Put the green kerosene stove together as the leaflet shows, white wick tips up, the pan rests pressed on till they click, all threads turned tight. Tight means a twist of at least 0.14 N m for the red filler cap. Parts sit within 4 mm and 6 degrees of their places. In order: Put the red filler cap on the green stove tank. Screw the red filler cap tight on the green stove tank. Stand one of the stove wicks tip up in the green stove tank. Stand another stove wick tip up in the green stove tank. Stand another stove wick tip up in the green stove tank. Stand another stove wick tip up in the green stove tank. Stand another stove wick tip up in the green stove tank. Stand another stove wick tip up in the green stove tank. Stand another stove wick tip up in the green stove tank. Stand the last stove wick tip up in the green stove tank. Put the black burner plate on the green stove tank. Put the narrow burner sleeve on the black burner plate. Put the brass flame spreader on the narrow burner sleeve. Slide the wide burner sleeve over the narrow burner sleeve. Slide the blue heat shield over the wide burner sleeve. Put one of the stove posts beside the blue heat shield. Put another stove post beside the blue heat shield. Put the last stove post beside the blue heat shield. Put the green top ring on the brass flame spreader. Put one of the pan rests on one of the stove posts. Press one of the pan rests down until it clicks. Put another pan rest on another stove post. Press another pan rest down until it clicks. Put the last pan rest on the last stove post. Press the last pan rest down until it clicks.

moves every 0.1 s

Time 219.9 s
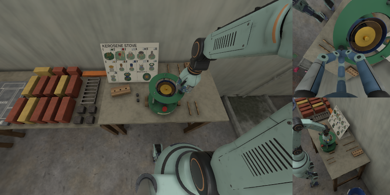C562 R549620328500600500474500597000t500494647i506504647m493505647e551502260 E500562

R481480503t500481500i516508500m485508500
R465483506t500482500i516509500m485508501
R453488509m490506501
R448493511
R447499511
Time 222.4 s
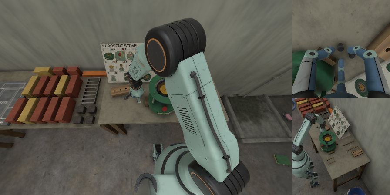C562 R482671341500600500474500597037t500473647i523513646m477513647e513537302 E500562

R500512496t500505500i497498500m505497500
R499516497
R500516499t500505500i497498500m505497500
R500510500t500505500i497498500m505497499
R500504500t500505500i497498500m505497499
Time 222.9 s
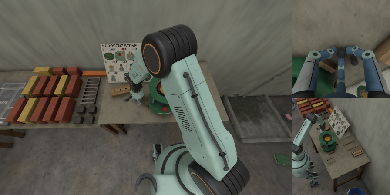C562 R482678340500600500474500597025t500480647i519511646m483510647e511541304 E500562

Rt500505500i497498500m505497500
Rt500505500i496498500m504498500
Rt500499500i496498500m499500500
Rt500499499i496498500
Rt500507497i494496497m509494496
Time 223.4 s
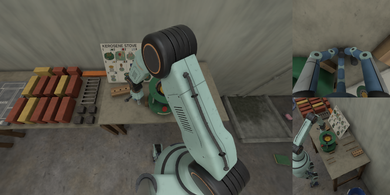C562 R482678340500600500474500597020t500482647i515509647m484509647e511541304 E500562

Rt500513495i489494494m516491492
R500499500t500514494i488493493m517491491
R500493500i488493493
R500484500t500511495
R501471500
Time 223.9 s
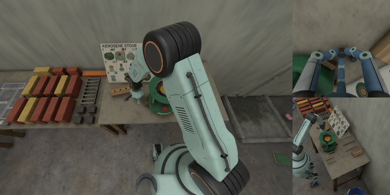C562 R482674340500600500474500597016t500485646i515509646m487508646e512539303 E500562

R503459500500499499500m515490492
R505450502
R508447503500500500500t500513494i485492492m516489491
R512447505t500515493i483491490m518488489
R515448506t500516492i482490489m520487487
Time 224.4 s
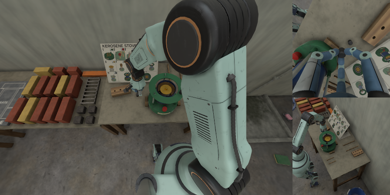C562 R486649342500600501474499596016t500485646i515509646m487508647e521523292 E500562

R518449508i482489489
R521451510
R525453512
R528457512
R532458514
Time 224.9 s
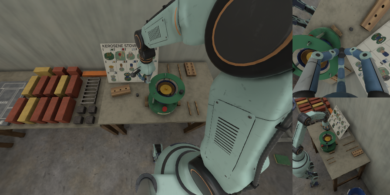C562 R500621348500600501474499596016t500485646i515509646m487508647e533513282 E500562

R535461516
R538466517
R541470518
R542475519
R541482519
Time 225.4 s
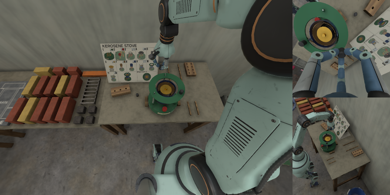C562 R522604358500600500474500596016t500485646i515509646m487508647e542510278 E500562

R533493515
R523505510
R511520505
R503531501
R500528500t500511495i488493493m515491491
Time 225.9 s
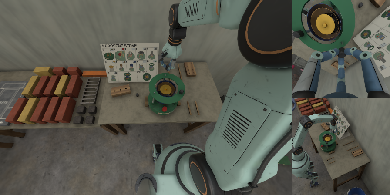C562 R530612361500600500474500596016t500485646i515509646m487508647e544512283 E500562

R499520500t500512494i486492492m517490490
R499510500t500511495i488493493m515491491
hold
R500500500
hold
hold
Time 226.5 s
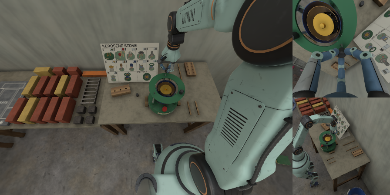C562 R530616361500600500474500596016t500485646i515509646m487508647e544513285 E500562

R500504500
R499509500
R499512500
R499513500
R499512500
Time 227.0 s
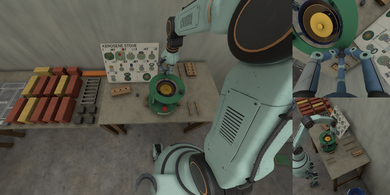C562 R530621361500600500474500596016t500485646i515509646m487508647e543514287 E500562

R499509500
R500504500
hold
hold
R500500500m514490491
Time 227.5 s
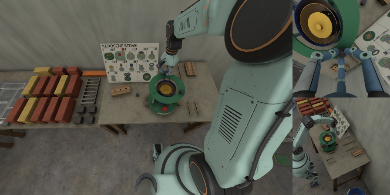C562 R530623361500600500474500596016t500485646i515509646m487508647e543515288 E500562

hold
R500503500
R500505500t500509496i490495495m511492494
R500504500t500503499i497498499m504497499
R500502500t500499500i501501500m499501500
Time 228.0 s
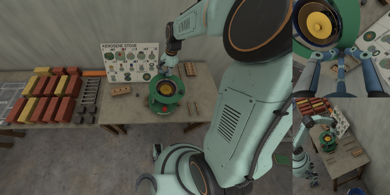C562 R530625361500600500474500596018t500484647i516509646m486508647e543515288 E500562

Rt500497500i503501500m498502500
R500500500t500495500i504502500m496502500
R499496500t500491499i507504500m492504499
R499491500t500505500i497499501m504497500
R499489500t500505500i497498501m505497500
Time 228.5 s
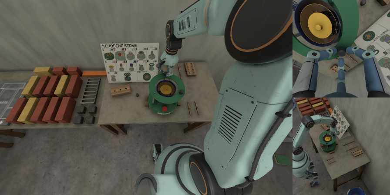C562 R529622361500600501474500596025t500481647i520511647m483510647e543515287 E500562

R499490500t500505500i496498500m505497500
R499494500t500505500i495497500m506497500
R500498500t500505500i495497500m505497500
Rt500505500m505497500
Rt500505500i495497500m506497500
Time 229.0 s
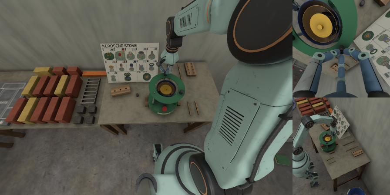C562 R529620361500600501474500596010t500488647i513508647m490506647e543514286 E500562

Rt500505500i495497500m506497500
Rt500505500i495497499m505497499
Rt500505500i494497499
Ri495497500
R500503500i495497500
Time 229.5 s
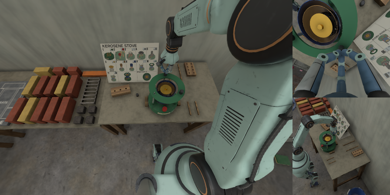C562 R529620361500600501474500596000t500493648i508505648m494504648e543514286 E500562

R500506500t500505497i495497497m507495496
R500510500t500506497
R500514500i495498497
R500516500t500509496i492496495m510494495
R500518500
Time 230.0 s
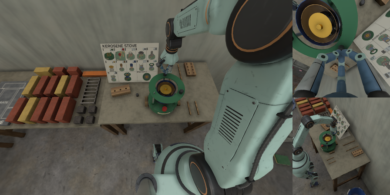C562 R529621362500600502474499596000t500493648i507504647m495504647e543514288 E500562

R500518500
hold
hold
R499511500
R499503500t500508496i492496496
R498490500t500502498i498499498m503497498
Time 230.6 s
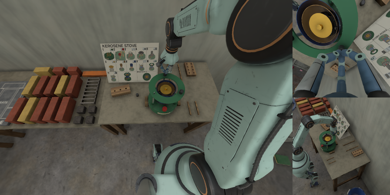C562 R529621361501600500474500597000t500494647i507504647m495504647e543514287 E500562

R494478499t500489499i508505499m491504499
R479479496500499501500t500481499i515509500m483508499
R463491494t500482500m483509500
R454506493500499500500i510506501
R453518492
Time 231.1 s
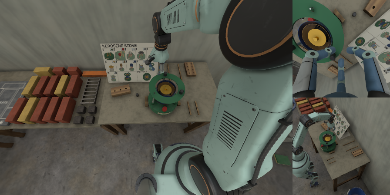C562 R513616359500600501472500596035t500474647i522513647m478513647e539513284 E500562

R455528492500499500500m498501500
R457533493
R461537494500498501500
R465541495
R470544496
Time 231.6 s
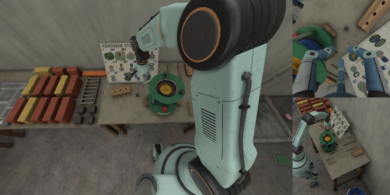C562 R491636355500600500470500595037t500473647i523513647m477513647e527521292 E500562

R474546496500499500500
R478550496
R482552497501498501500
R488549499
R493547499
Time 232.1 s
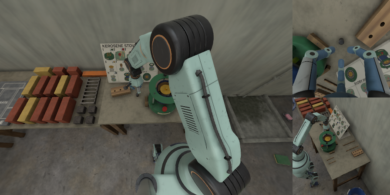C562 R482660354500600501468500595037t500473647i523513647m477513647e516535302 E500562

R496536499500499500500
R499522499
R500510500
hold
hold
hold
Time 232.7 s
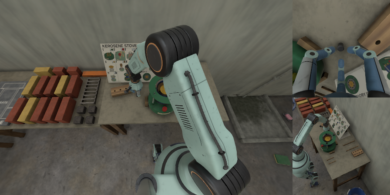C562 R481671353500600501467500595037t500473647i523513647m477513647e513542306 E500562

R500503498
R499506496
R499512497
R500515499500500501500t500506500i496497500m504498500
R500514500
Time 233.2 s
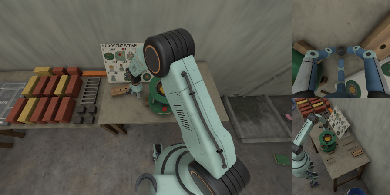C562 R481676352499600501467499595033t500476647i521512647m478512647e512545307 E500562

R500510500t500506500i496497500m504498500
Rt500506500i495498500m505497500
Rt500505500i495498500
R500500500t500506500i495498500m505497500
Rt500506500i495497500m505497500
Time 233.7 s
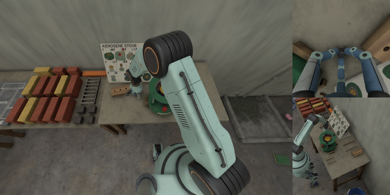C562 R481678352499600501467499595019t500484647i516509647m484509647e512546308 E500562

Rt500502499i498499499m502499499
Rt500507496i491494495m509495495
Rt500513493i483490490m516491490
Rt500517491i479488487m520488487
R500499500
R500493500
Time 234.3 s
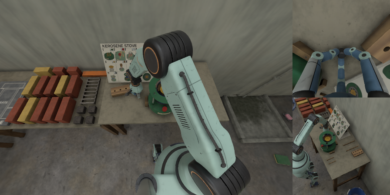C562 R481678352499600501467499595016t500485646i514508646m485508646e512546308 E500562

R500485500t500515492i481489488
R501473499
R502461498
R505453496
R508450494
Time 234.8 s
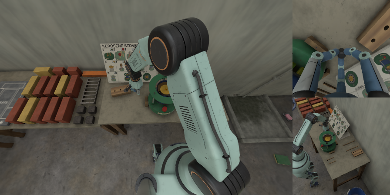C562 R482662352499600501467499594016t500485646i514508646m485508646e516535302 E500562

R510449491
R513449489
R517452486
R520455484
R522457482
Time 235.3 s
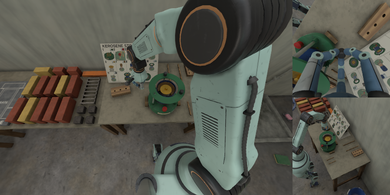C562 R489635345499600501467499595016t500485646i514508646m485508646e527518287 E500562

R525458480
R528462477
R531467475
R533475473
R531485474
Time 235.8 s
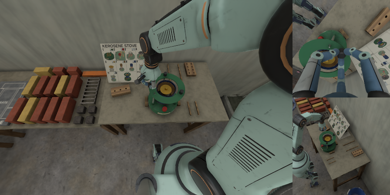C562 R505616332499600501467499595016t500485646i514508646m485508646e540505268 E500562

R522496482
R512506491
R504507497
R501503500499500499500
hold
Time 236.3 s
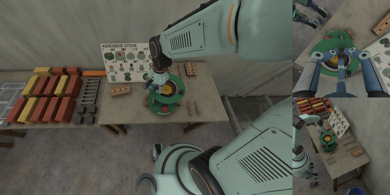C562 R512616327500600500467499595016t500485646i514508646m485508646e544503263 E500562

hold
R498503499m520490488
R496508499
R496511499
R497511499
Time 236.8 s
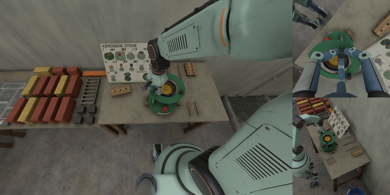C562 R511619327500600500467500595016t500486646i514508646m485509646e543504265 E500562

R499510499
R500508500
hold
R500501500
hold
hold
